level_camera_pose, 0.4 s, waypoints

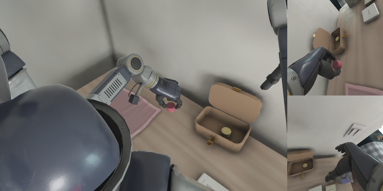R 280 339 362, -7 98 21, 98 3 19, 96, tips 15 -12 123, 21 106 124, 4 106 125, -13 107 122, -28 104 102. L 44 638 583, 9 98 20, -97 4 23, 16, tips 15 -25 124, 15 -69 125, 6 -45 63, -10 -43 55, -22 -42 50. Camera 732, -6 70 71, 100 9 0
R570585341493598521598503519096t500500500i500500500m500500500r500500500l500500500 L511659396509598520403504523016t500500500i500500500m500500500r500500500l500500500

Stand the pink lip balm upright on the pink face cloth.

L471664406513598516411504546001t501487497i501513497r500501500
